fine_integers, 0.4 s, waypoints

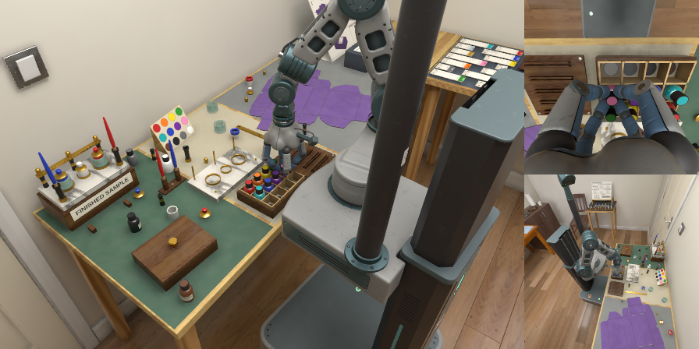R 320 -19 821, -1 0 -100, 65 76 0, 15, tips 0 -17 156, 17 0 157, 0 17 157, -17 0 156. Base. Camera -266 662 1595, 53 -53 -67, -73 -68 -3
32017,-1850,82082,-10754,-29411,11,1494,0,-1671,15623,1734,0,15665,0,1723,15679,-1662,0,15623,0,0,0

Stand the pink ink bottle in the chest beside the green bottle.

32007,-1880,82040,-10821,-29480,-76,2254,0,-2015,15639,2064,0,15679,0,2050,15694,-1997,0,15639,31,1,8
